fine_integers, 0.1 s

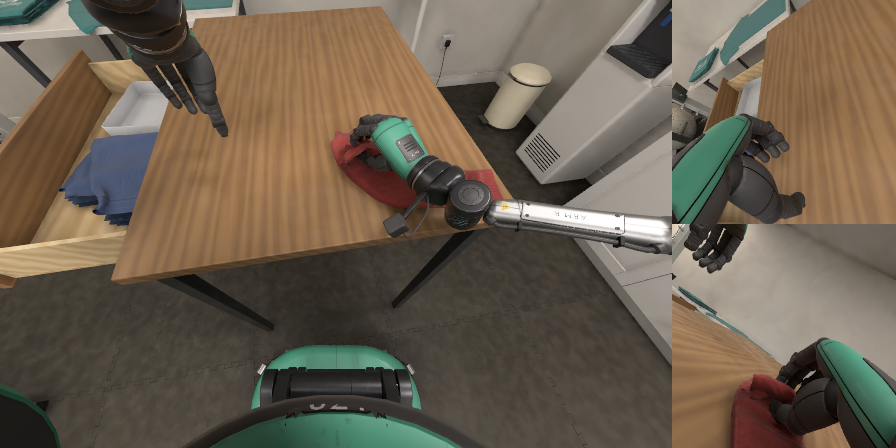R 536 -46 868, 63 43 -64, 53 37 76, 16, tips 15 31 124, 21 62 125, 4 63 125, -13 61 121, -28 64 110. L 503 185 962, 1 0 -100, -87 -50 -1, 52, tips 15 -13 124, 21 -80 125, 4 -80 125, -12 -81 122, -28 -83 109. Base. Head 0 46. Camera 177 0 1185, 51 0 -86, 0 -100 0
53596,-4597,86840,11773,22490,10432,1597,1483,3133,12437,2078,6207,12518,424,6252,12511,-1295,6148,12143,-2756,6420,10952,50305,18475,96225,-27163,15749,-121,5175,1473,-1325,12417,2097,-8019,12516,440,-7981,12518,-1235,-8101,12201,-2776,-8265,10878,0,0,0,14,8008

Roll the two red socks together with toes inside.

53594,-4606,86815,11775,22491,10430,859,1582,3985,12234,2072,5973,12494,424,6041,12460,-1295,5796,12144,-2756,5970,10953,50308,18472,96221,-27164,15749,-119,5177,1459,-1273,12419,2091,-7991,12513,444,-7987,12514,-1232,-8120,12203,-2768,-8271,10875,-5,22,1,14,7990
